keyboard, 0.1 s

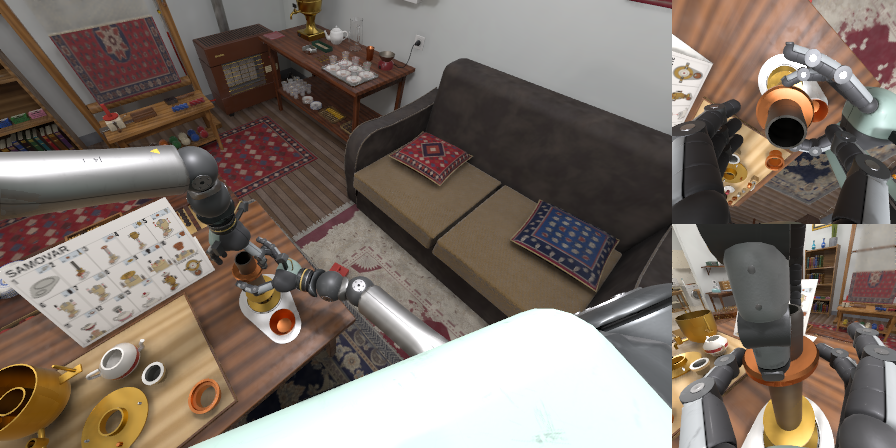R -237 661 353, -96 9 28, 28 0 96, 79, tips 0 -53 145, 23 77 145, 0 44 146, -23 78 146. L -247 613 353, 0 100 0, 96 0 -28, 98, tips 0 59 145, 23 -57 147, 0 -57 147, -23 -57 147. Base. Head -19 53. Camera 877, 0 80 61, 100 0 0

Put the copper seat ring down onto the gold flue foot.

R> d1 f9 x15 L> a4 r10 s2 q1 x16 thumb 0 -3 0 index 0 3 0 middle 0 4 0 ring 0 4 0
